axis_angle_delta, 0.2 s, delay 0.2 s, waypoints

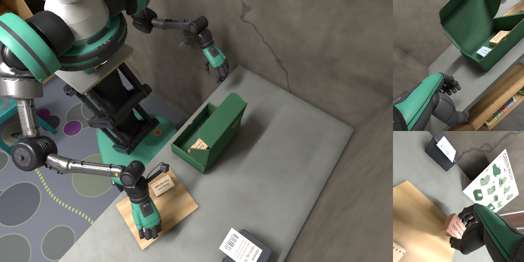R 556 -330 866, -9 -26 -96, 95 -31 -1, 36, tips 16 23 124, 21 75 125, 4 73 125, -13 71 122, -28 72 109. L 370 296 890, 7 -1 -100, -98 19 -7, 52, tips 15 -13 124, 21 -80 125, 4 -80 125, -12 -81 121, -27 -82 109. Base. Camera 754 -345 1755, -28 38 -88, 80 61 1

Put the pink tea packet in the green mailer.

right position: 0.0 0.1 2.6; rotation: -0.08 1.00 -0.05 0.2; gripper: 2.4; thumb: -0.1 0.0 0.0; index: 0.0 0.0 0.0; middle: 0.0 -0.2 -0.1; ring: 0.0 -0.3 0.0; little: 0.0 -0.1 0.0
left position: 0.0 0.0 0.0; gripper: 5.2; thumb: 0.0 0.0 0.0; index: 0.0 0.0 0.0; middle: 0.0 0.1 0.0; ring: 0.0 0.0 0.0; little: 0.0 0.0 0.0
base: 0.0 0.0 0.0
